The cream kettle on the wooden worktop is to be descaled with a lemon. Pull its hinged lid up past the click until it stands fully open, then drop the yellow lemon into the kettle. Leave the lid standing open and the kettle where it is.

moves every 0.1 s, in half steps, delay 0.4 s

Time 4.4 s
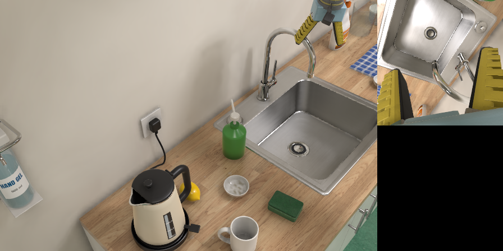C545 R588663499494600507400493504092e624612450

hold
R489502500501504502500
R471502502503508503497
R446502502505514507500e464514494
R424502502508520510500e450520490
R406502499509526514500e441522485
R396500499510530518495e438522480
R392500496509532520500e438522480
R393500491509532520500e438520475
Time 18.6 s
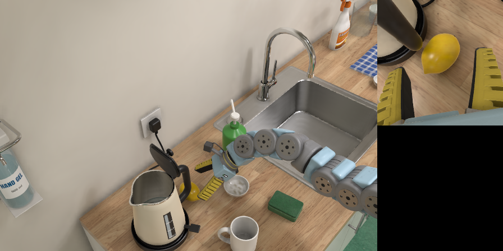C545 R493754440430572495493500600085e580702405

R490514497
R496506499
hold
R500498500502500499479
hold
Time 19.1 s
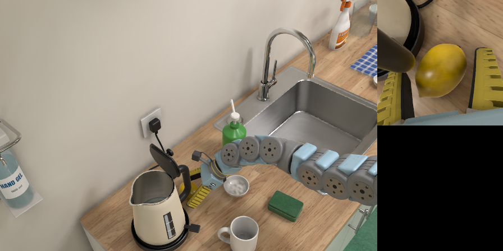C545 R486763439431572495493501600085e573699408

hold
hold
hold
hold
R507494502
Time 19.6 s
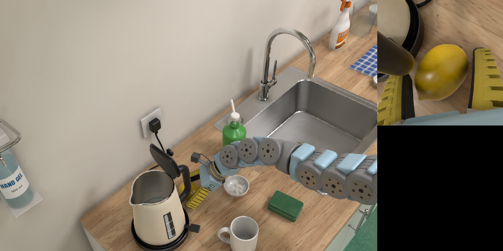C545 R485763439431572495493500600068e573699408

R518484502
R529472503
R535458502
R539444501498500501500
R537434504
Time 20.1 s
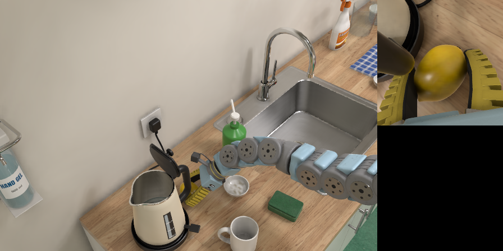C545 R486762439431572496493500600066e575700407

R529446503
R518460502
R507480502
R503494501
hold
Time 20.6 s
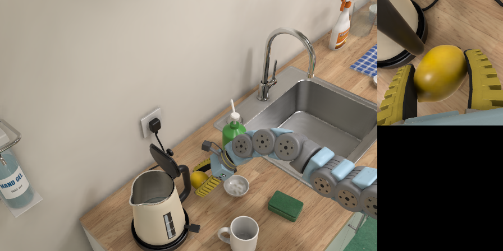C545 R496748440431572496494499600066e583702403

hold
R504492494500506500500
R512482485498514501500
R518476472496522501500
R521466465497528503500
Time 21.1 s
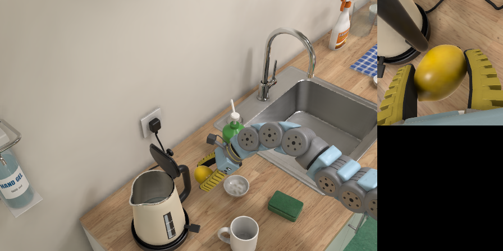C545 R498745440431572495493500600066e584701404

R521460458497532503500
R519460453494536502500
R510456452494538502500
R505454449495538504500
R499454449496536506500
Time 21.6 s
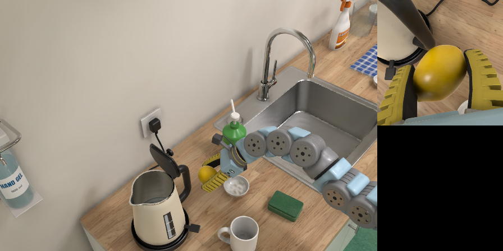C545 R502738434430571507512502599066e589705388

R494458447495536504500
R486456448497538503500
R477458449497538503500
R474460450498538505500
R467460450498538505500
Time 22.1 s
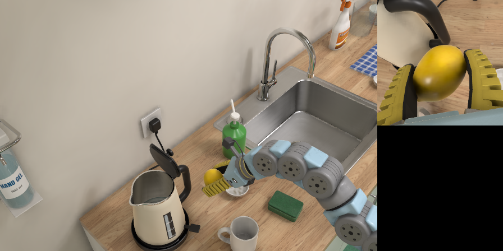C545 R505725420434570527545508589066e586703365

R464462451497538503500
R461462456498536505500
R454464461498536505500
R450470467499536504500
R443466476500538506500
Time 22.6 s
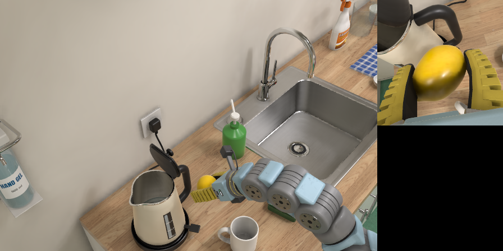C545 R498714406444568547573513567066e574696345

R441472483498536505500
R439474494498536505500
R441480506498536507500
R441486519498534507500
R445490530498532507500
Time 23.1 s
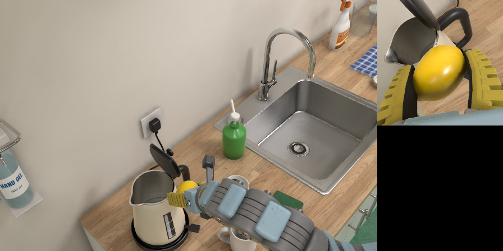C545 R484705397461566564591518537066e555686336

R455494539498530507500
R463502541498528505500
R473508537499524504500e446454534
R479514537499520504500e456462526
R489522529497514503500e467468520
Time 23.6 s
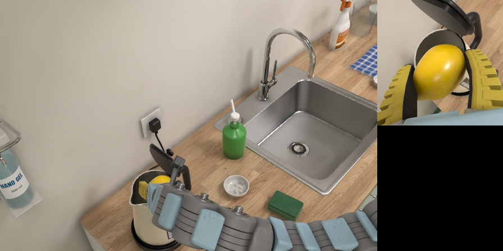C545 R468701402481564574597523505066e533671343

R497524522
R501524510498502501500
R504518505
R499506503
hold
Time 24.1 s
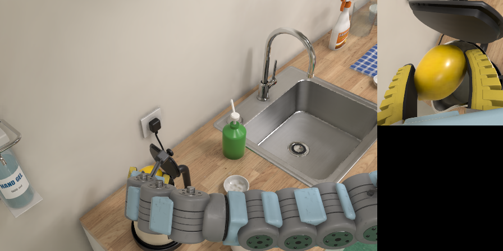C545 R462704412494564577596526486066e522661350

hold
R498500501
hold
hold
R500500500500500500510
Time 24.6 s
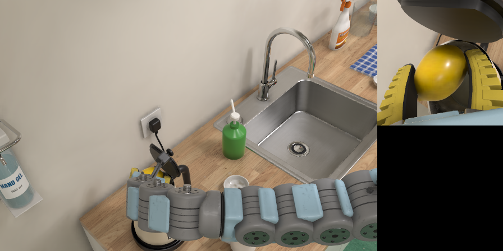C545 R463708412494564576595526486066e522662350

hold
R500498500
hold
R501496496
R502486487
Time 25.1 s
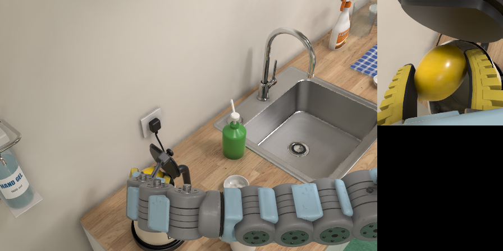C545 R463708413494564576595526486075e522662351

R503472471
R504460456503500501500
R504452446508500499511
R503444437513500500500
R505448441515502501512
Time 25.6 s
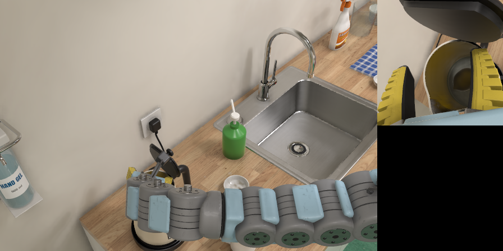C545 R463705410494564576595526486077e523662348

R503462454515502501500
R501474472511500500500
hold
hold
hold
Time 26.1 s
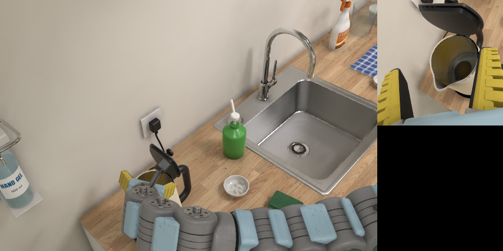C545 R464692396493557582595529489092e525662334

hold
hold
hold
hold
hold
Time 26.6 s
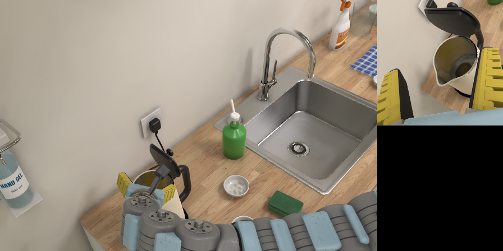C545 R464690394493554584595529490092e525662333

hold
hold
hold
hold
hold
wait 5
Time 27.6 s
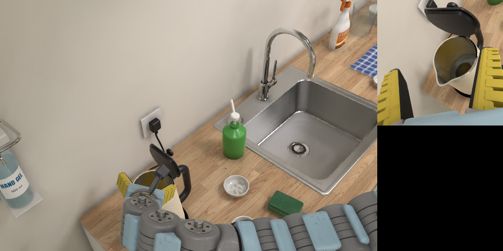C545 R464690394493554584595529490092e525662333

hold
hold
hold
hold
hold
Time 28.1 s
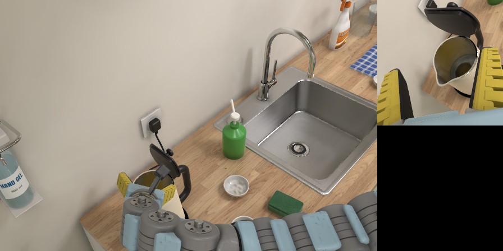C545 R464690394493554584595529490092e525662333

done
